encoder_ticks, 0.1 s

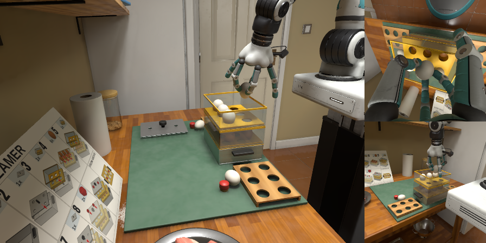R joints -15 -7 135 -22 51 -14, 416 20 252, 11 -27 -96, 74 66 -10, 35, tips 0 -26 147, 89 -29 145, 15 20 147, -15 21 147, -90 -29 145. Torso joints 773. Base. Camera 751 756 459, -14 -91 -38, -99 16 -4
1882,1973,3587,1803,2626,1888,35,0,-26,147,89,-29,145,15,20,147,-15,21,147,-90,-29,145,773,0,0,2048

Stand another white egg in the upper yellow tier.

1931,1997,3590,1775,2611,1770,20,0,-13,141,89,-29,145,9,11,143,-9,10,142,-89,-29,146,773,0,0,2048
